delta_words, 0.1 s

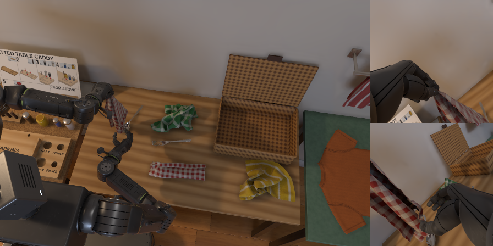R -279 1240 580, -32 33 89, 94 0 34, 32, tips 13 17 104, 18 61 106, 3 62 105, -10 63 103, -23 64 92. L -292 1043 659, 9 93 36, -21 37 -90, 0, tips 12 -37 105, 18 -44 106, 3 -43 106, -10 -38 102, -23 -40 92. Base. Camera 1420, 1 89 45, 100 -1 0

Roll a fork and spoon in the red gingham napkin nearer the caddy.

R right 3 up 2 away 12 open 1t500500500i500499500m500499500r500500500l500500500 L right 0t506465479i497523489m501511494r500499500l500500500 B500500500
